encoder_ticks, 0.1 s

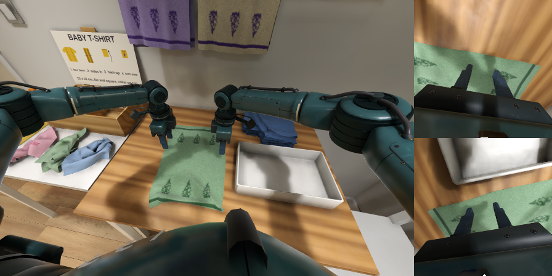R joints 88 0 -106 60 97 -76 -34, 524 26 841, -1 0 -100, -100 -4 1, 45. L joints 85 44 -99 86 88 -78 -44, 513 245 842, 0 0 -100, 100 5 0, 47. Torso joints 364. Base. Head 10 45. Camera 109 14 1294, 70 12 -71, 17 -98 0
3052,2051,840,2730,3153,1187,1666,45,3018,2548,922,3029,3045,1166,1542,47,364,0,0,2048,2162,2559

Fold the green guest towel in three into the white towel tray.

3029,2016,843,2635,3155,1184,1601,45,3020,2516,902,2969,3052,1183,1522,47,363,0,0,2048,2160,2559
